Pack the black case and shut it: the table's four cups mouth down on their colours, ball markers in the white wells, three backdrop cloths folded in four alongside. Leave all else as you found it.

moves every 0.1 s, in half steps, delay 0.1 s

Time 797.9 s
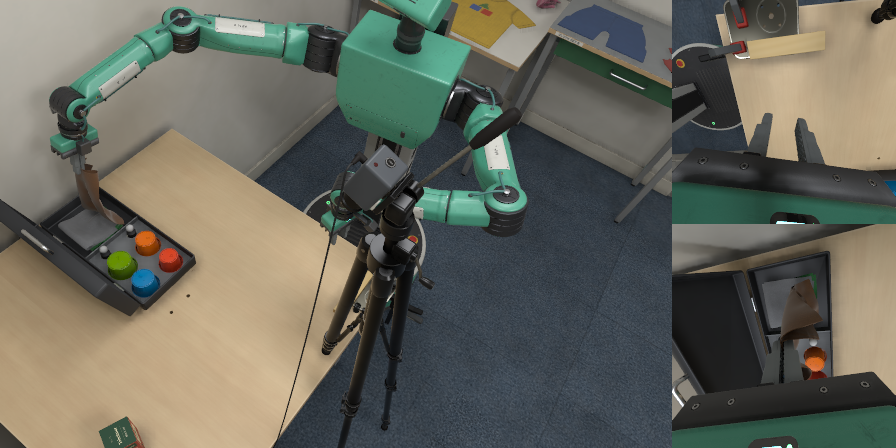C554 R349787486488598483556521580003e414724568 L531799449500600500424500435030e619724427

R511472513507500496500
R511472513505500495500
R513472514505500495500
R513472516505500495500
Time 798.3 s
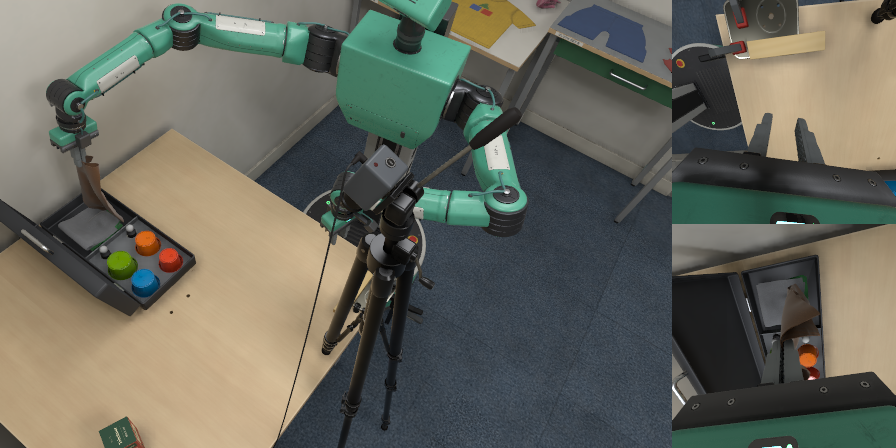C554 R350781488491599487556516581003e414722569 L531799449500600500424500435030e619724427

R513474516507500498500
R515474516507500498500
R515474516507500496500
R511476513
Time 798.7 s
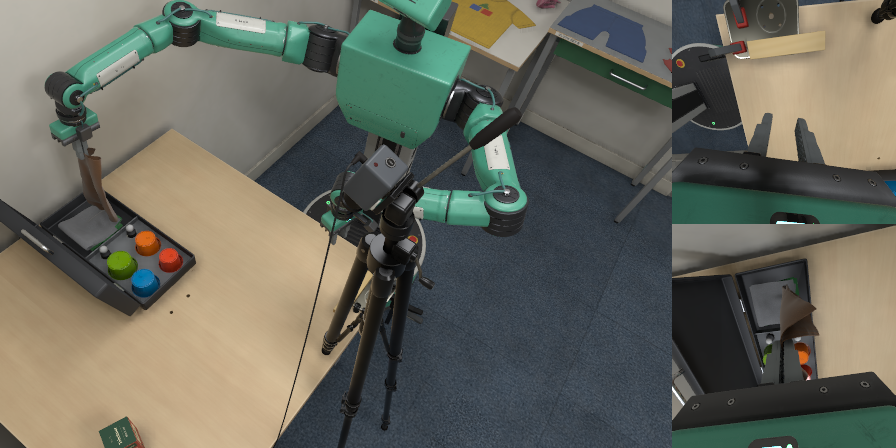C554 R352777491493599492557511582003e414720570 L531799449500600500424500435030e619724427

R510484509503500497500e503488488
R507490506e504490491
Re502498490
hold
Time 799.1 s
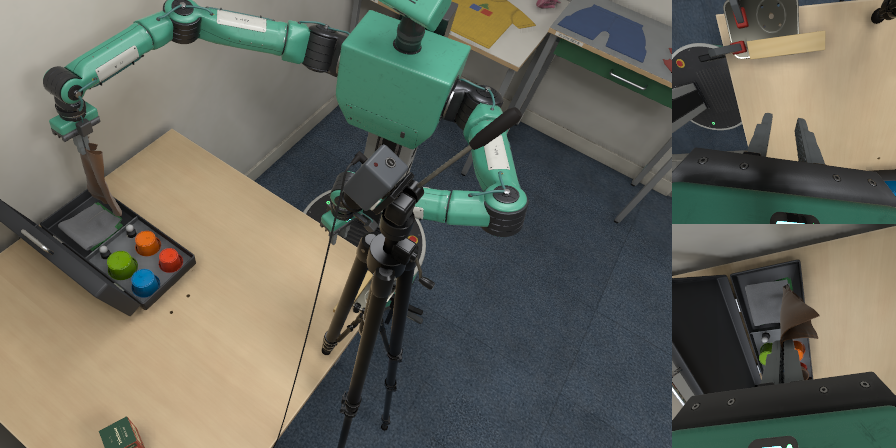C554 R353775492495600493557509582003e415718570 L531799449500600500424500435030e619724427

hold
hold
hold
hold
